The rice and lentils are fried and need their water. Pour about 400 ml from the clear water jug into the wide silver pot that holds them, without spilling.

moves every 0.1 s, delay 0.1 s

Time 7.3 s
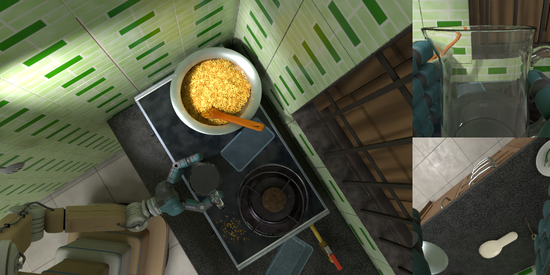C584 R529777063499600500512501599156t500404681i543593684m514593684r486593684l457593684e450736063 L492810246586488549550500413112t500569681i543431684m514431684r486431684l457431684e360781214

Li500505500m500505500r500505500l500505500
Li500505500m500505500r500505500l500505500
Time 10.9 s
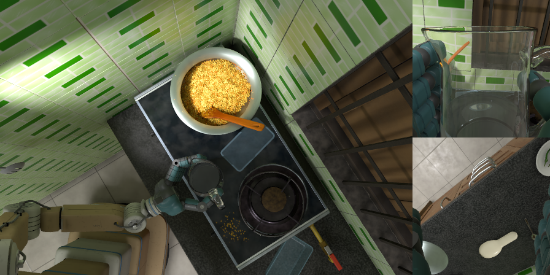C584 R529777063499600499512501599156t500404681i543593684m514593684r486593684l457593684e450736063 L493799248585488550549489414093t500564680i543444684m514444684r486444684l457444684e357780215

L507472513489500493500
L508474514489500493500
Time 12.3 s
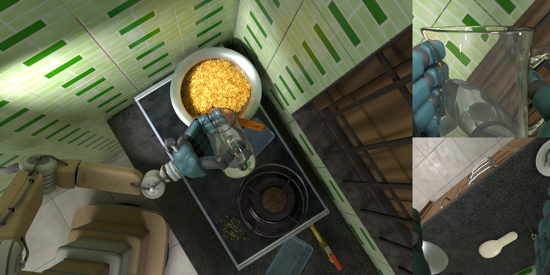C584 R529777063499600499512501599156t500404681i543593684m514593684r486593684l457593684e450736063 L509779278583488555534433434093t500562680i543443683m514443683r486443683l457443683e372770249

L504495509493500497500
L502495505
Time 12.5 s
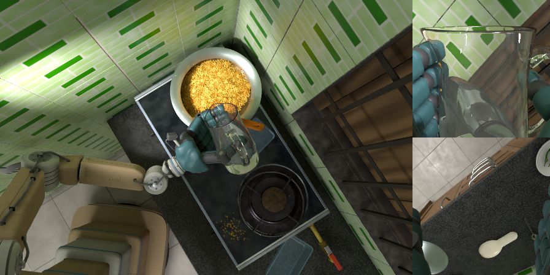C584 R529777063499600499512501599156t500404681i543593684m514593684r486593684l457593684e450736063 L510779282583488555532429437093t500562680i543443683m514443683r486443683l457443683e374769252

L501495503496500498500
hold
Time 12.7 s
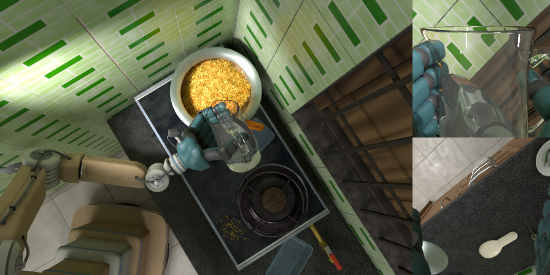C584 R529777063499600499512501599156t500404681i543593684m514593684r486593684l457593684e450736063 L512779284582489556531427439093t500562680i543443683m514443683r486443683l457443683e375769253

L499496499496500499500
hold
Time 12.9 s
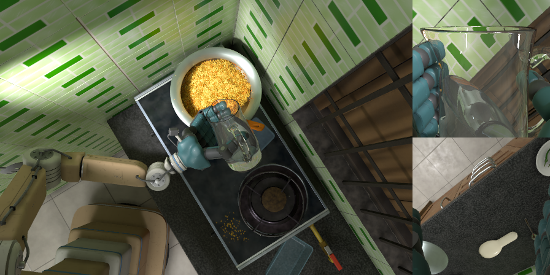C584 R529777063499600499512501599156t500404681i543593684m514593684r486593684l457593684e450736062 L512779285582489555530426440093t500562680i543443683m514443683r486443683l457443683e375768253

hold
L498495499496499499500
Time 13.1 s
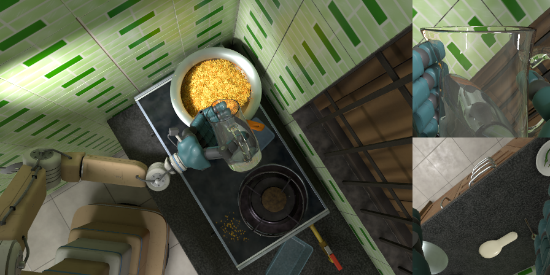C584 R529777063499600499512501599156t500404681i543593684m514593684r486593684l457593684e450736062 L512779284582489556531426440093t500562680i543443683m514443683r486443683l457443683e375768253

hold
hold
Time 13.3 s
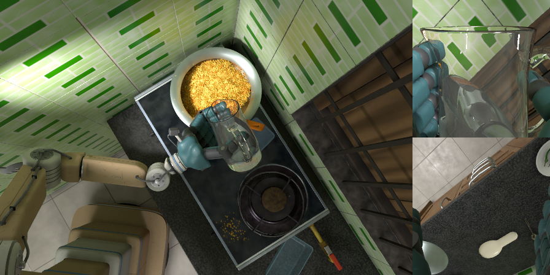C584 R529777063499600499512501599156t500404681i543593684m514593684r486593684l457593684e450736062 L512779285582490556531425441093t500562680i543443683m514443683r486443683l457443683e375769253

hold
hold
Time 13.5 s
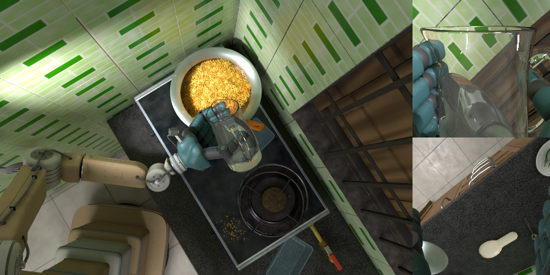C584 R529777063499600499512501599156t500404681i543593684m514593684r486593684l457593684e450736063 L512779285582490557531425442093t500562680i543443683m514443683r486443683l457443683e375769253

hold
L499495498497501498500
